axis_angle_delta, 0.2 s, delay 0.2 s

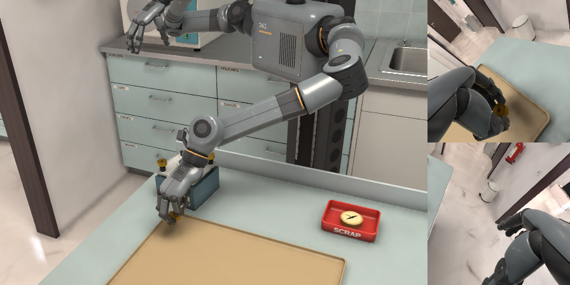R 478 -225 1187, 1 0 -100, 100 0 1, 96, tips 17 -13 122, 29 106 123, 6 107 125, -18 107 121. L 721 243 914, 0 -1 -100, -99 -15 0, 19, tips 17 -30 123, 25 -65 124, 6 -65 124, -13 -40 59. Base. Camera 1141 962 1570, -53 -70 -49, -78 62 -3

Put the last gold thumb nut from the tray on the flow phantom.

right position: -0.1 0.0 0.0; thumb: 0.0 0.0 0.0
left position: -3.0 -3.8 8.3; rotation: 0.01 0.02 1.00 12.7; gripper: 0.4; thumb: 0.1 -1.0 -0.2; index: 0.0 0.4 -0.1; middle: 0.0 0.7 -0.2; ring: 0.0 -0.1 -0.2
base: 0.0 0.0 0.0
